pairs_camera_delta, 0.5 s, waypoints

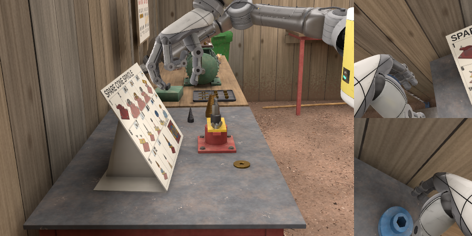R -168 -82 1668, 3 96 29, -98 -3 21, 99, tips 9 -7 134, 26 109 136, 7 109 135, -11 44 71. L 1 -80 850, 4 96 29, 95 -12 28, 54, tips 13 -16 134, 25 -86 136, 7 -86 135, -11 -44 72. Base. Camera 474, -3 -96 -29

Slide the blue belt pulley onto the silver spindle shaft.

R: position x=+3 y=+51 z=+15 grip=+1 thumb thumb_x=+0 thumb_y=+0 thumb_z=+0 index index_x=+0 index_y=-1 index_z=+0 middle middle_x=+0 middle_y=+0 middle_z=+0 ring ring_x=+0 ring_y=+0 ring_z=-1 | L: position x=+0 y=+0 z=+0 rotation rx=+0.1 ry=+0.0 rz=+0.0 grip=-1 thumb thumb_x=+0 thumb_y=+0 thumb_z=+0 middle middle_x=+0 middle_y=+0 middle_z=+0 ring ring_x=+0 ring_y=+0 ring_z=-1 | base forward=+0 left=+0 turn_left=+0.0
